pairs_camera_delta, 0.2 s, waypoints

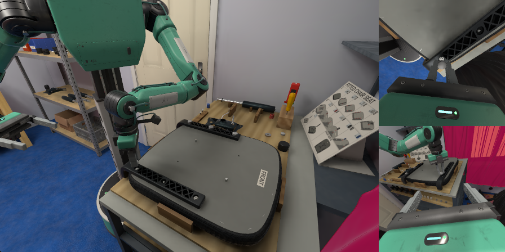R -484 28 544, 96 25 7, -8 52 -85, 110. L -188 119 582, 1 86 51, 17 50 -85, 20. Base. Camera 523, -1 -86 -51

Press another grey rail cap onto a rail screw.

R: position x=+0 y=+0 z=+0 | L: position x=+0 y=+5 z=+3 rotation rx=+0.1 ry=-0.3 rz=-0.2 grip=-20 | base forward=+0 left=+0 turn_left=+0.0
